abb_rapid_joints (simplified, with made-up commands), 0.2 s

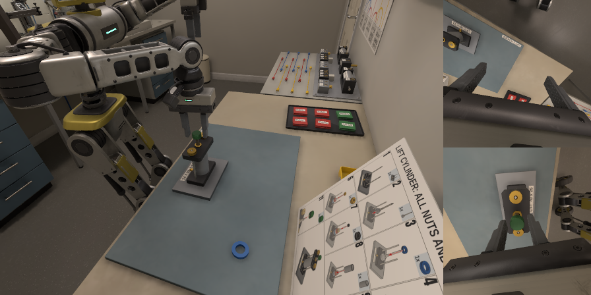R joints 96 65 -97 104 -88 88 135, 432 -316 179, 1 0 -100, -99 11 -1, 39. L joints 112 8 -83 82 -69 103 -102, 403 -26 359, 0 0 -100, 0 100 0, 110. Torso joints 429. Base. Camera 553 -843 526, -8 80 -60, 100 7 -5
T_ROB_R: MoveAbsJ [96.2,64.6,-96.8,104.0,-87.9,88.0,135.2], v10, fine, tool0;
T_ROB_R: g_MoveTo 38.6;
T_ROB_L: MoveAbsJ [112.1,7.8,-82.7,81.7,-69.3,102.7,-102.3], v10, fine, tool0;
T_ROB_L: g_MoveTo 110.0;
Set_torso [429.3];
Set_base [0.0,0.0,0.0];

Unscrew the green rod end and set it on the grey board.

T_ROB_R: MoveAbsJ [96.1,64.6,-96.7,104.0,-88.0,88.1,138.8], v10, fine, tool0;
T_ROB_R: g_MoveTo 0.0;
Set_base [-0.3,0.0,0.0];
